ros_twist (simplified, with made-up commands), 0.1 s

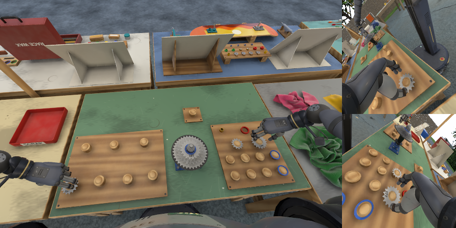R 407 -460 64, 1 3 -100, 15 99 3, 59, tips 15 10 125, 23 84 125, 6 84 125, -10 40 66, -21 39 59. L 276 402 68, 0 -4 -100, 16 99 -4, 51, tips 15 -14 124, 24 -80 126, 7 -80 125, -9 -40 66, -21 -39 59. Base. Head -5 55. Camera 122 -6 720, 57 -5 -82, -8 -100 0

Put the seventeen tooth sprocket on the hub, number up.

right_twist: {linear: {x: 0.002, y: -0.002, z: -0.063}, angular: {x: 0.00, y: 0.00, z: 0.00}}
right_gripper: {position: 0.059}
right_thumb: {thumb_x: 0.000, thumb_y: 0.000, thumb_z: 0.000}
right_index: {index_x: 0.000, index_y: 0.000, index_z: 0.000}
right_middle: {middle_x: 0.000, middle_y: 0.000, middle_z: 0.000}
right_ring: {ring_x: 0.000, ring_y: 0.000, ring_z: 0.000}
right_little: {little_x: 0.000, little_y: 0.000, little_z: 0.000}
left_twist: {linear: {x: 0.000, y: 0.000, z: 0.000}, angular: {x: 0.00, y: 0.00, z: 0.00}}
left_gripper: {position: 0.051}
left_thumb: {thumb_x: 0.000, thumb_y: 0.000, thumb_z: 0.000}
left_index: {index_x: 0.000, index_y: 0.000, index_z: 0.000}
left_middle: {middle_x: 0.000, middle_y: 0.000, middle_z: 0.000}
left_ring: {ring_x: 0.000, ring_y: 0.000, ring_z: 0.000}
left_little: {little_x: 0.000, little_y: 0.000, little_z: 0.000}
cmd_vel: {linear: {x: 0.000, y: 0.000}, angular: {z: 0.00}}
head: {pan: 0.00, tilt: 0.00}
